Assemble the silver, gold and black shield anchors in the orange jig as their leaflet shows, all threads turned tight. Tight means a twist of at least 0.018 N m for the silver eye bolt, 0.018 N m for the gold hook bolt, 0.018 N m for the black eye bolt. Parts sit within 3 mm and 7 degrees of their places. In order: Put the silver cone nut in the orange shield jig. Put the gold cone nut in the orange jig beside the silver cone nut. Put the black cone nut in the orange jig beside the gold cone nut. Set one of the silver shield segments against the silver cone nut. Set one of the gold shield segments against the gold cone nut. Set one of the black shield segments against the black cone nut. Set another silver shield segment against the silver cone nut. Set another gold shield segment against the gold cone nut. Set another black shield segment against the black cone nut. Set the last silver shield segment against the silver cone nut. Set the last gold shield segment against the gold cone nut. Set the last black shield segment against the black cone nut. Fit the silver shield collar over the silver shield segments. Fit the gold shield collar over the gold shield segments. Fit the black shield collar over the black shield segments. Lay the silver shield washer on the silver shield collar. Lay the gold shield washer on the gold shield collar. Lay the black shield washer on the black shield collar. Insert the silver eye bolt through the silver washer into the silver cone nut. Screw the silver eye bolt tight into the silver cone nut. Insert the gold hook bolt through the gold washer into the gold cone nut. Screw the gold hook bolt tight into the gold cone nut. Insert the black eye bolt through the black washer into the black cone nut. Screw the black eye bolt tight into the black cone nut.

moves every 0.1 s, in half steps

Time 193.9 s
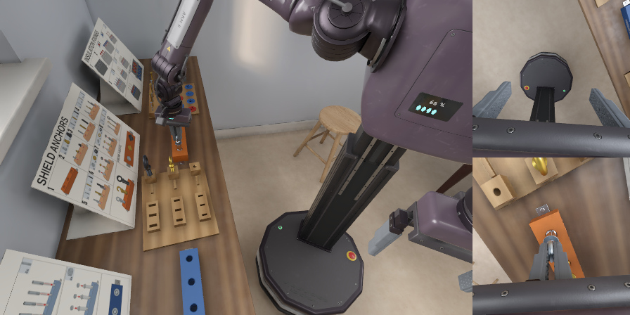C548 R459660412500600500401500510007e498524414 L574588279500600500408500539110e641476293

R502508500500546502500
R502508500498586500500e508518515
R502508500498604500500e513522522
R502508500500608500500e513520520
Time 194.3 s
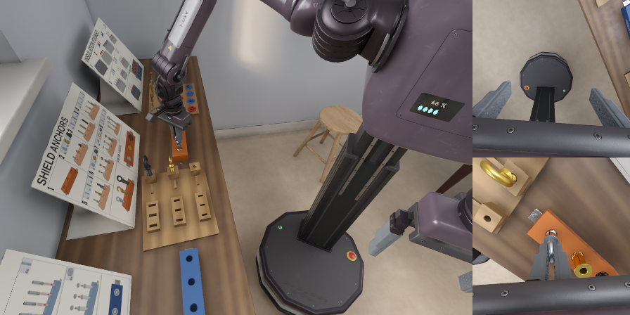C548 R459660413500600500420500560007e501526418 L574588279500600500408500539110e640476293

R502508500500608500500e513524520
R502508500500608500500
R502508500500610500500
R502508500500610502500e517524521
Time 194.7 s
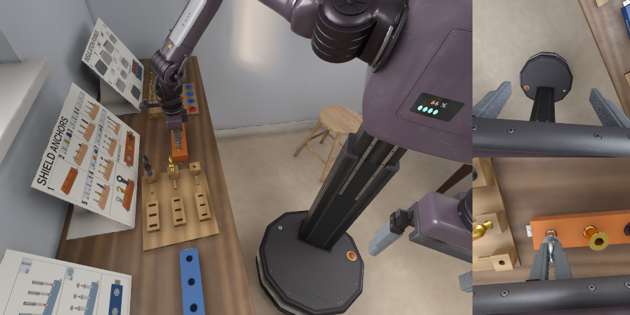C548 R459660412500600500489500599007e504530422 L574588279500600500408500539110e640476293

R502508500500608502500e517532521
R502508500500608500500e519532521
R502508500500608500500
R504508501500610500500
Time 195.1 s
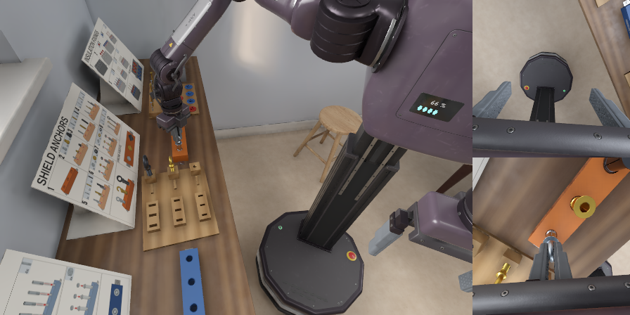C548 R459660412500600500565500576007e508536427 L574588279500600500408500539110e640476293

R504508501500610500500e518534517
R504508501500608500500e520542517
R504508501500608500500e524544516
R504508503498610502500
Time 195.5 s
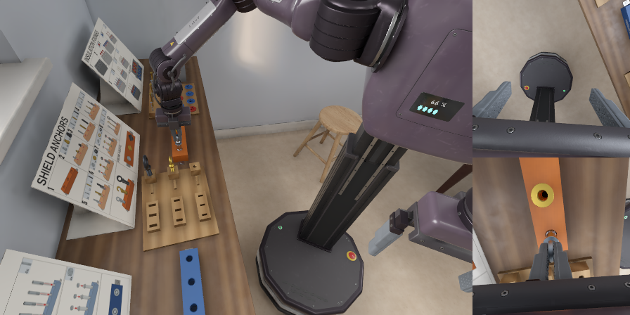C548 R459660412500600501599500515007e513543431 L574588279500600500408500539110e641476293

R504508503498608502500
R504508501500608500500
R504510501500610500500e519546505
R504508501498610500500e520550503
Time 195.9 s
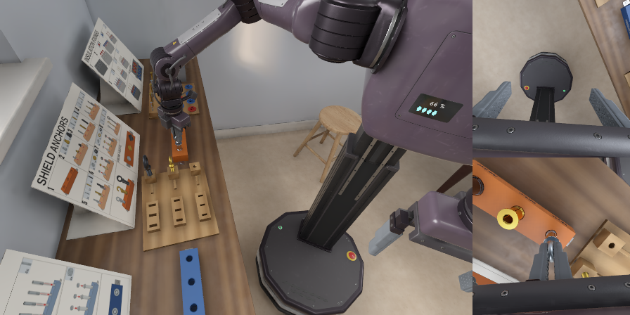C548 R459660412500600501579501438007e518551433 L574588279500600500408500539110e641476293

R504506501498610500500e520546501
R504504501498602500533 L502500502
R504504501498562500500
R504504501500522500500
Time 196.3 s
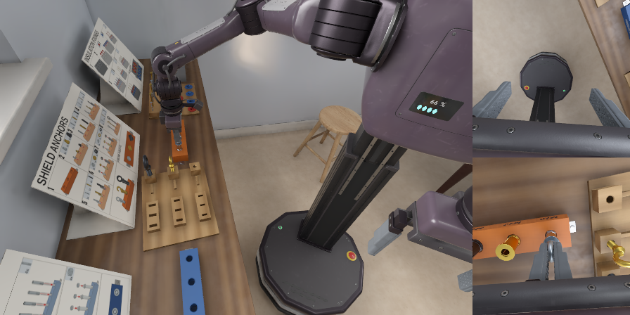C548 R459660412500600500515500401007e522558434 L574588279500600500408500539110e640476293

hold
hold
hold
R504496503498492500500
